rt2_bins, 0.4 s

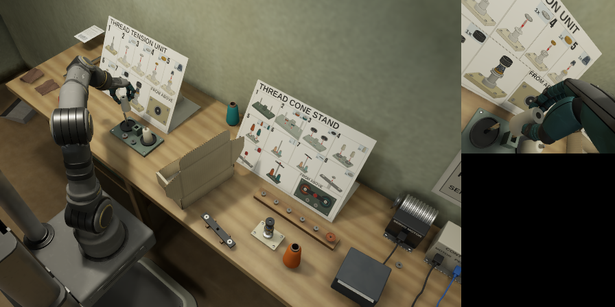R 423 278 163, -1 0 -100, 96 -26 -1, 21, tips 13 22 104, 20 55 106, 5 56 105. Base. Camera -126 -649 1108, 49 40 -78, 63 -77 0

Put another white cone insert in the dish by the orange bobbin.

0 127 136 118 128 128 129 235 128 128 128 128 128 128 128 128 128 128 128 128
